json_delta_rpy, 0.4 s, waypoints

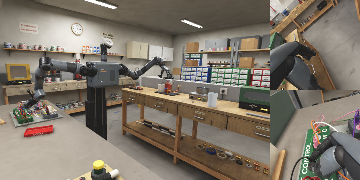R -287 -648 80, -4 -75 -66, -96 22 -18, 0, tips 18 36 124, 24 51 125, 6 44 70, -13 40 61. L 334 639 355, 0 0 -100, -100 0 0, 96, tips 17 13 122, 29 -106 123, 6 -107 125, -18 -107 121. Base. Camera 1393 -836 503, -72 68 -17, 69 73 2

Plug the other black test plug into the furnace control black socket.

{"right": {"position": {"x": 1.2, "y": -0.8, "z": -21.6}, "rotation": {"roll": 0.9, "pitch": -0.3, "yaw": 0.0}, "thumb": {"thumb_x": 0.5, "thumb_y": 15.2, "thumb_z": -4.8}, "index": {"index_x": -0.9, "index_y": -13.4, "index_z": -5.6}, "middle": {"middle_x": 0.0, "middle_y": 0.0, "middle_z": -3.8}, "ring": {"ring_x": 0.0, "ring_y": 0.0, "ring_z": -2.6}}, "left": {"position": {"x": -1.5, "y": -3.3, "z": 3.3}, "rotation": {"roll": 0.2, "pitch": -0.1, "yaw": 0.0}}, "base": {"forward": 0.2, "left": 0.0, "turn_left": 0.0}}
